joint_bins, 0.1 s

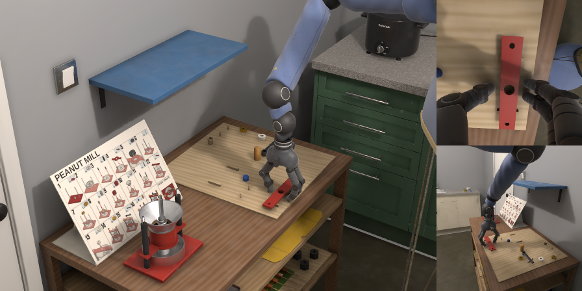R joints 72 60 -114 114 -56 -24 -9, 525 -382 830, 0 0 -100, -84 54 0, 55, tips 0 -40 176, 15 37 177, -15 38 177. Torso joints 923. Base. Camera 714 1522 2129, 1 -86 -51, -100 0 -1

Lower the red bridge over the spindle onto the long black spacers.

128 128 128 128 128 128 128 91 128 130 128 128 127 128 128 126 129 128 128 128 128
